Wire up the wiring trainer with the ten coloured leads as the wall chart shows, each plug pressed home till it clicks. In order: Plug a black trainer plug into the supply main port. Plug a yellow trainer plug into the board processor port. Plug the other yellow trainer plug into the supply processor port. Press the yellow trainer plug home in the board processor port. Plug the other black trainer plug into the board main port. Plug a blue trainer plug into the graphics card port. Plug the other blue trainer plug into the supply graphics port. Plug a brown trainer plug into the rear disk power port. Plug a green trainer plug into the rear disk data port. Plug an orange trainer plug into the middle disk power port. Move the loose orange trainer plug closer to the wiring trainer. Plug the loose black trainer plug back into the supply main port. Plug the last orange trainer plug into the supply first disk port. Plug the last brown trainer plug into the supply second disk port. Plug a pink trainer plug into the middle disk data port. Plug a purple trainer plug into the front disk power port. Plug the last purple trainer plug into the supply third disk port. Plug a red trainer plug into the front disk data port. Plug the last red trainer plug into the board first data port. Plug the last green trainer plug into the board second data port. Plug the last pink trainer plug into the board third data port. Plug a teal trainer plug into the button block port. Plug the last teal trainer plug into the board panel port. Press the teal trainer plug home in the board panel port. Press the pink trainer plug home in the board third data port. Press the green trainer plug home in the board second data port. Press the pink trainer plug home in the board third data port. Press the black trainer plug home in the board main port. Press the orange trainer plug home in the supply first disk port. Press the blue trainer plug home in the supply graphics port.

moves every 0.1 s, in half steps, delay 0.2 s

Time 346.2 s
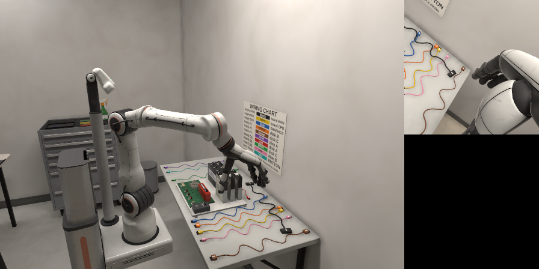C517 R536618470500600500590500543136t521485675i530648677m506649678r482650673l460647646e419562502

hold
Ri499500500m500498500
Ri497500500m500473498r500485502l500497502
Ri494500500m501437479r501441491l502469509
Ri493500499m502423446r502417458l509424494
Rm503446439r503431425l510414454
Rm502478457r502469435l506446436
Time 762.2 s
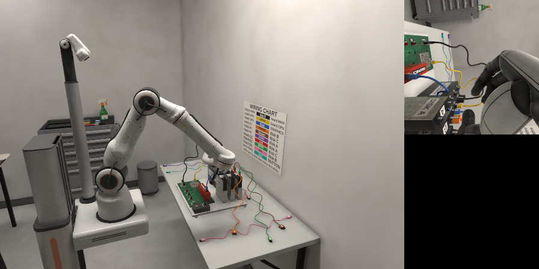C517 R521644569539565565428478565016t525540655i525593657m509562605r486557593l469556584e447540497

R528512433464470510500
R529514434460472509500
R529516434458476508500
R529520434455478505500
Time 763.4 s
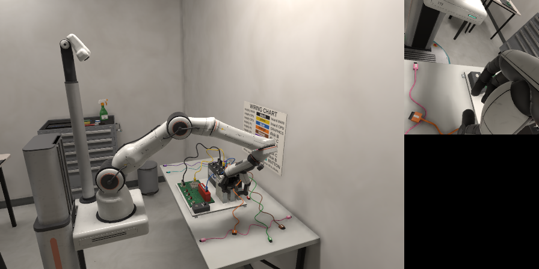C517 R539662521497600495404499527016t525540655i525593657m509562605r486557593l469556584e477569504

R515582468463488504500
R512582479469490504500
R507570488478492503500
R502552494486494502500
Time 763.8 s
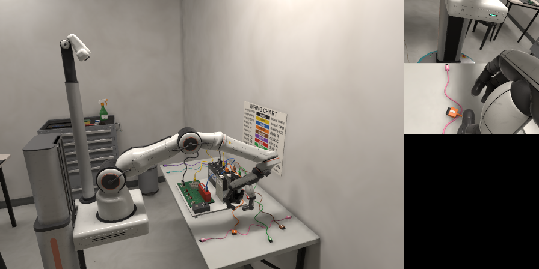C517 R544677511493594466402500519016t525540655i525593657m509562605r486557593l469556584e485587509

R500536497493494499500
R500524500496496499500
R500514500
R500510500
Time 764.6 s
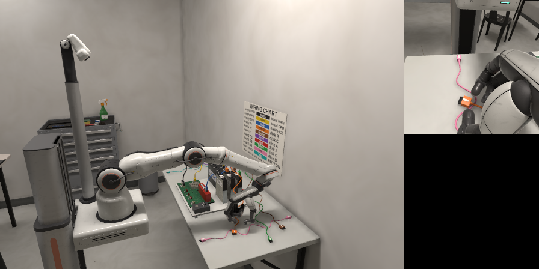C517 R545692508493589454401500514016t525540655i525593657m509562605r486557593l469556584e489603513

R470512486
R467522484498500499500
R470528486
R479532491
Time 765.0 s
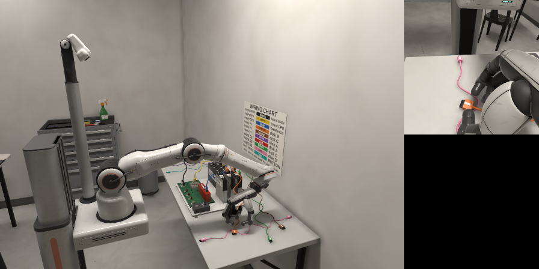C517 R541694507494588454401500514015t525541655i525593657m509562605r486557593l469556584e488598513

R489530494
R496522499
R498514499
R498508499
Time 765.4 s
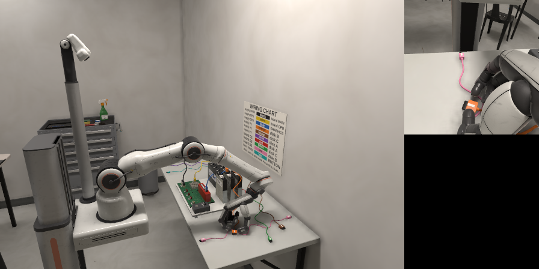C517 R538701505494588453401500514015t525541655i525593657m509562605r486557593l469556584e488597512

R498506499
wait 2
R498500499t500502500i500497500
Rt499504500i500495500
Ri500495500
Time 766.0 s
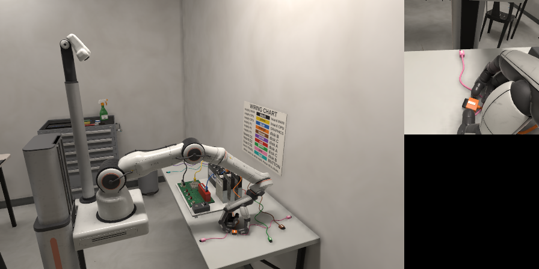C517 R538702505494588453401500514015t525541654i525593657m509562605r486557593l469556584e488598512

Ri500495500
Rt500503500i501495500
Ri501495500
Rt500503500i501495500
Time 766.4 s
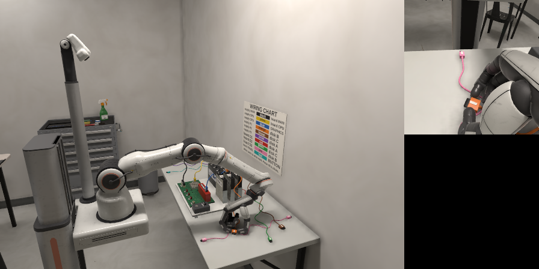C517 R538702505494588453401500514010t524544655i525588657m509562605r486557593l469556584e488598512

Rt500502499i500496498
R498500499t500509496i501490495m500500496r500501497l501500497
Rt501515493i502485492m500499495r500500496
Rt502517493i503484492r500500496l501501496
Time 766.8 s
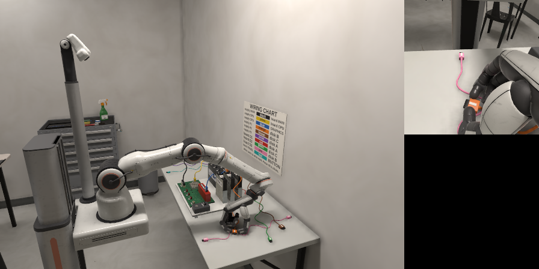C517 R538702505494588453401500514007t525545655i526585657m509562605r486557593l469556584e488598512

Rm500500495r500500496l501501496
Rm500500495r500500496
Rr500501496l500501497
R497496500i503483492m500500496r499501496l500501497
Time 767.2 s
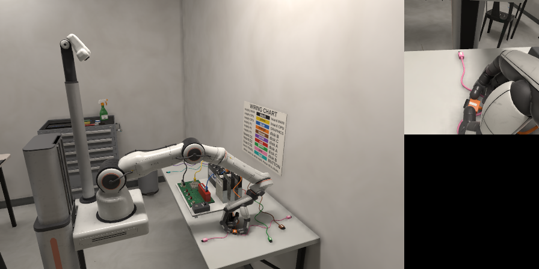C517 R538702505494588453401500514005t525546655i525584657m509561600r486557589l470557580e488598512

R497488500m500500496r499501496l500501497
R499478502
R498468503m500501497r500501497l500501497
R498460506
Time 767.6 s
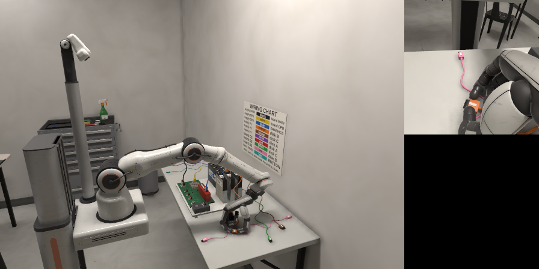C517 R538701505494588453401500514005t525546655i525584657m509561594r486558584l470558576e488597512

R498452509
R500450513501500498500m500502498r499502499
R498456512
R499470507
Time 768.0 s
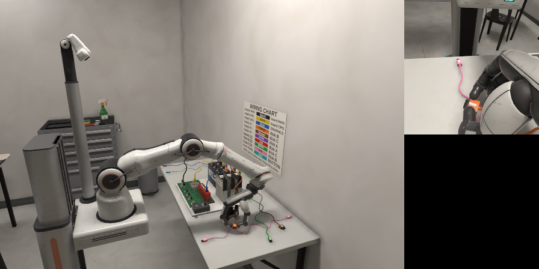C517 R538693507494588454401501513006t525546655i525584657m509562591r486559581l469559573e486592513

Ri503484491r500502499
hold
R497500498500500500500
hold
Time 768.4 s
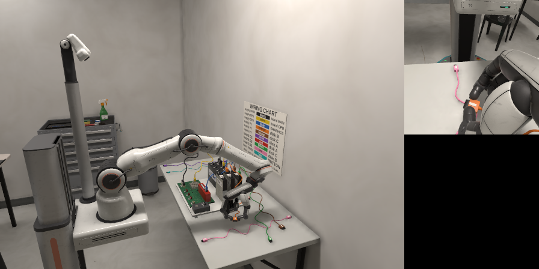C517 R538687509495589454401501513007t525546655i525584657m509564589r485560580l469559573e485588513

hold
R498478509503500500500
R499454520505502497500
R501434531508504493500
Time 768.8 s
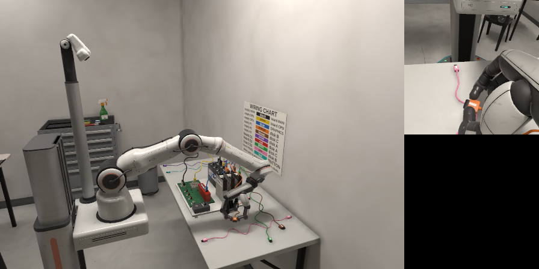C517 R538687508495589454401501513007t525546655i525584657m509564589r486561580l469559573e485588513

R500428536512506492500
R502420545517508488500
R505416552522510485500
R504414559526512483500
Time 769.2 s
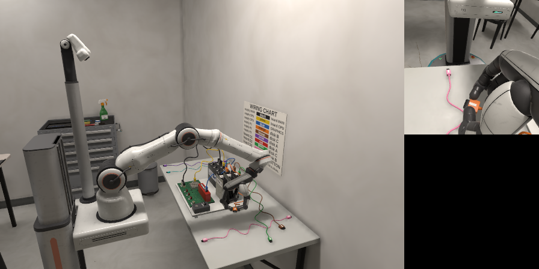C517 R538675515498591459401505516007t525546655i525584657m509564589r486561580l469559573e481579513

R506418561529514480500
R507422562530514478500
R506428563533516478500
R509432566536516477500
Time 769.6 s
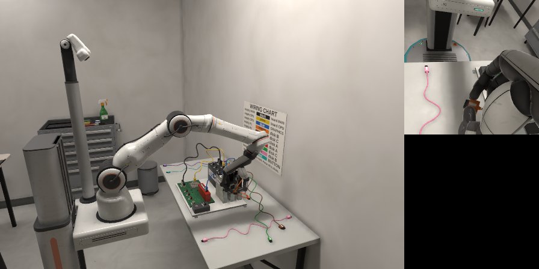C517 R540660526507596474404513524007t525546655i525584657m509564589r486561580l469559573e472565512

R511434567537516476500
R511440567537516476500
R512444568537518476500
R514448570537518479500
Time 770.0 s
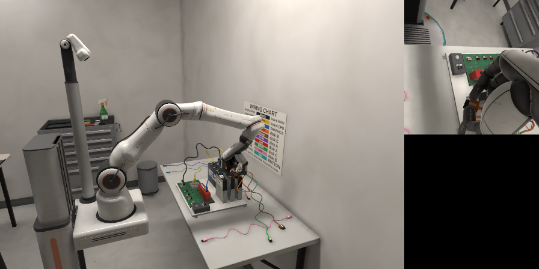C517 R543645542522598496410522539007t525546655i525584657m509564589r486561580l469559573e462553508

R515450571539516477500
R514454572537516476500
R513456577537518476500
R512460581537518476500
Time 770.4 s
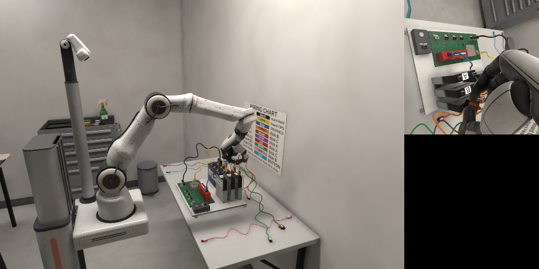C517 R547632561540589519422523558007t525546655i525584657m509564589r486561580l469559573e452545505

R511462586536518477500
R509468589535516479500
R505474593535516479500
R500482597532516479500
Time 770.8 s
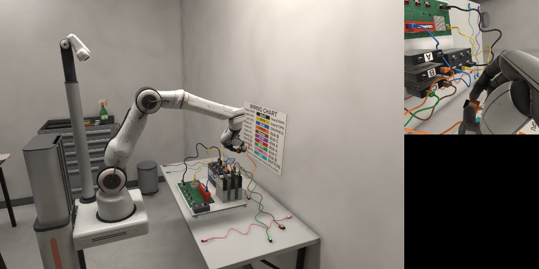C517 R550623577556577532433519571007t525546655i525584657m509564589r486561580l469559573e443539505

R490490599528516481500
R478502598522516485500
R468514592518514487500
R454528584513512490500
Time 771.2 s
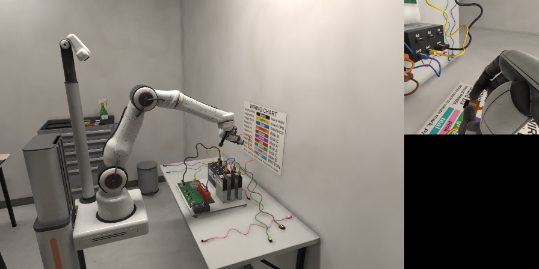C517 R551617601571558540446509584007t525546655i525584657m509564589r486561580l469559573e439538508

R443540575508512493500
R436546564504510495500
R435550553502508497500
R435554543501506498500
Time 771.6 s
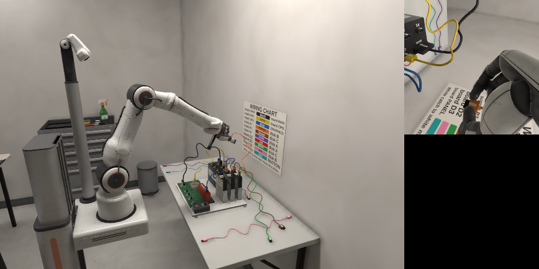C517 R543622620579550537456504590007t525546655i525584657m509564589r486561580l469559573e435538514

R439554536500506500500
R442556531500506500500
R448558527500504500500
R449566526501504498500
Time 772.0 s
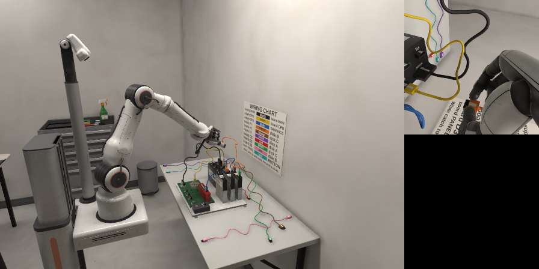C517 R530633630581549532462503592007t525546655i525584657m509564589r486561580l469559573e432538520

R452568525501504498500
R464570520498504499500
R479562514t502518492i504483491
R491548508
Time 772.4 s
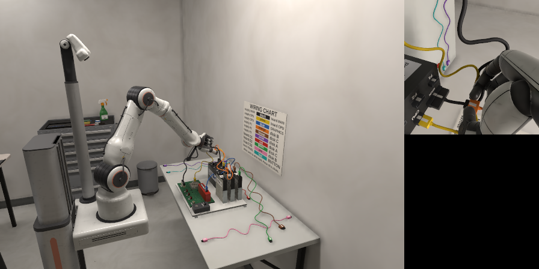C517 R520647636583549528466503594007t525546655i525584657m509564589r486561580l469559573e433542527

R495534506503500500500
R499520504
R499514502500500500500
R500508500
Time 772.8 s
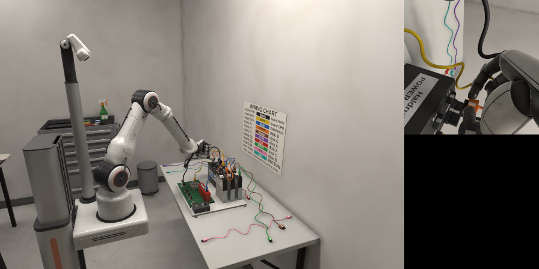C517 R517659639583548527467504594006t525546655i528583658m509564589r486561580l469559573e435546534

R500506497
R500502497
hold
hold
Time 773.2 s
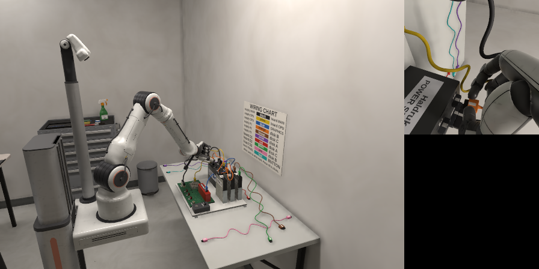C517 R517662639583548527467504594006t525546655i528583658m509564589r486561580l469559573e437548536

hold
hold
R498496496
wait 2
R500498497
hold
R500496497
R501490496
R499482494
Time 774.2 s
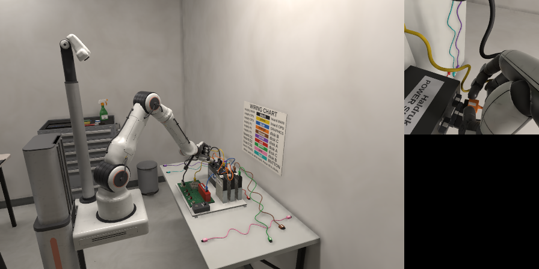C517 R517662639583548527467504594006t525546655i528583658m509564589r486561580l469559573e437548536

R501472493
R502460491
R502442491503500500500
R500424490504500498500
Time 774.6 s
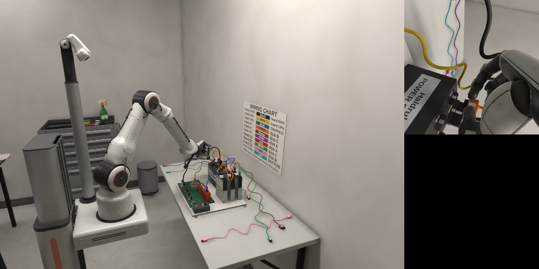C517 R517658639583548527467504594006t525546655i528583658m509564589r486561580l469559573e435546534

R499406494507500498500
R498396499508500499500
R499392502510500497500
R499390504514502496500
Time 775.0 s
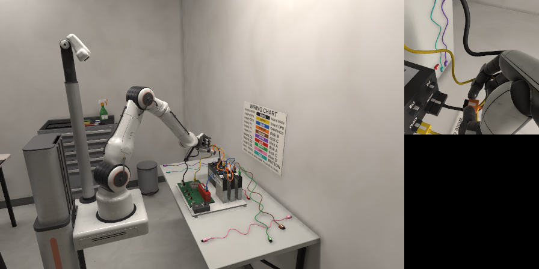C517 R518643637584546529467501594006t525546655i529583658m509564589r486561580l469559573e431540526

R499390507515502497500
R498382512518500497500
R497380510519500495500t502519492i500483490
R504386511519502495500
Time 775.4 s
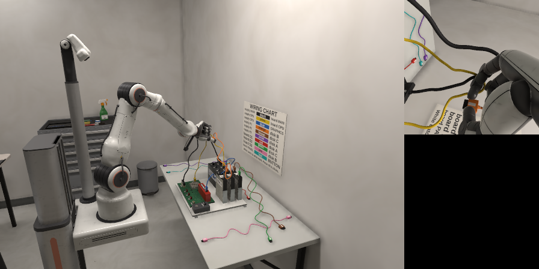C517 R518622638585542532467495594006t525546655i529583658m509564589r486561580l469559573e424535518

R510390513518502499500
R513396513517502498500
R518394512517500495500
R527400511515500497500
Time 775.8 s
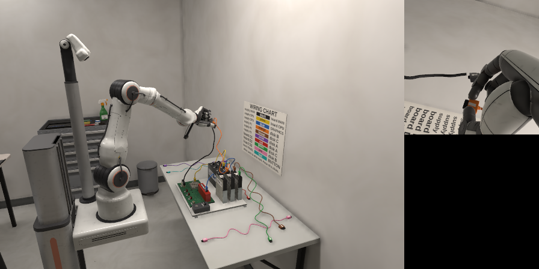C517 R519598641586535537467484593006t525546656i527583658m509564589r486561580l469559573e419533512

R543420511512500497500
R553444511511500496500
R555476508
R549496503505500497500
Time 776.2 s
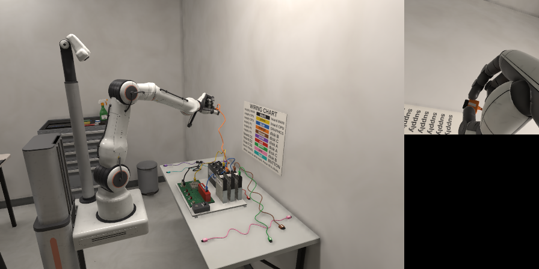C517 R525576645587529540467475591006t525546656i527583658m509564589r486561580l469559573e420533511

R527502498
R508500496
hold
hold
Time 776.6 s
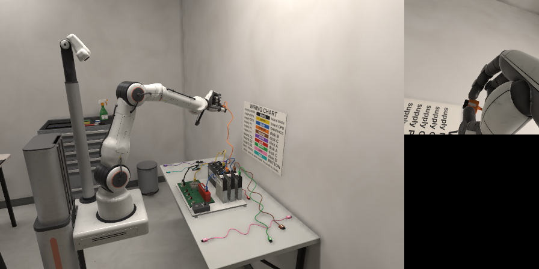C517 R535574647587527541467472590006t525546656i527583658m509564589r486561580l469559573e425535515

hold
hold
hold
hold
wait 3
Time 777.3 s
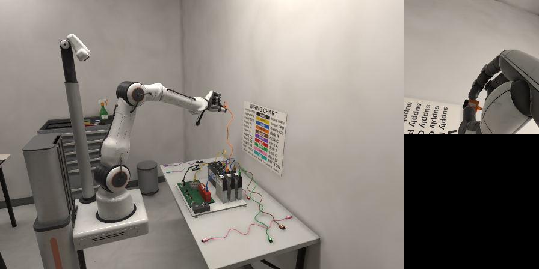C517 R535574646587526541466472590006t525546656i527583658m509564589r486561580l469559573e425535515

hold
R496498476
R493502454
R489504433
R488508419499500502500
R486510405498498503500
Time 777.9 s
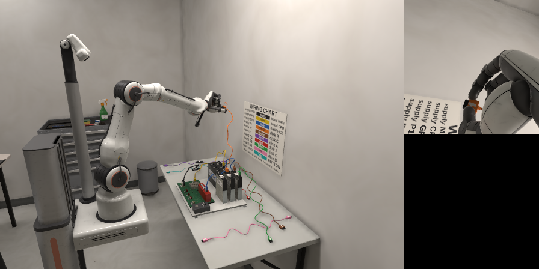C517 R534575640587526541466472590006t525546656i527583658m509564589r486561580l469559573e423534513

R487510398493498505500
R487512400490496510500
R488512406487494513500
R489514414485494516500
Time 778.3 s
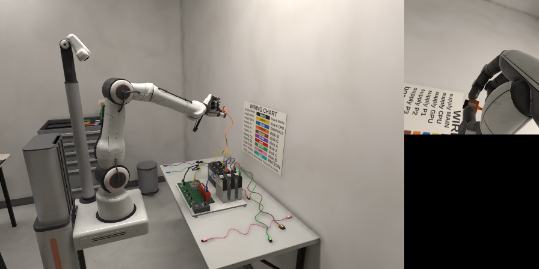C517 R531577620586529542465474590006t525546656i527583658m509564589r486561580l469559573e416530502

R489512420482494516500
R489514420481492518500
R489516417478490521500
R490520413476490524500
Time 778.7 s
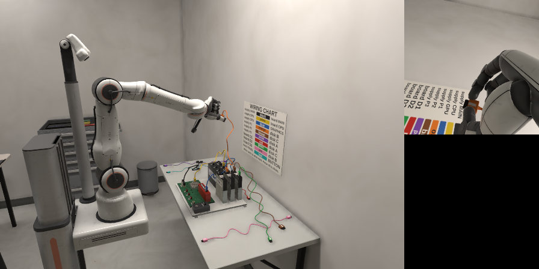C517 R529581605581539543462479590006t525546656i527583658m509564589r486561580l469559573e408529494

R488524409472488526500
R487526408470486528500
R488528409469486529500
R488532409466486529500
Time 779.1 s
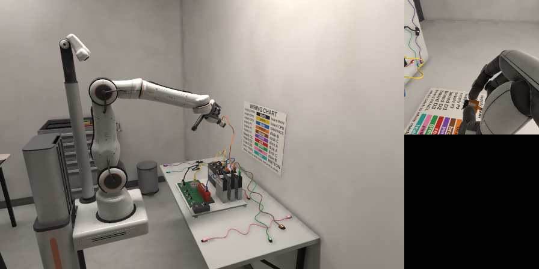C517 R525587584568560541456489589006t525546656i527583658m509564589r486561580l469559573e405529492

R487536410465484531500
R487536413465484531500
R488538416465484531500
R486540418465484531500
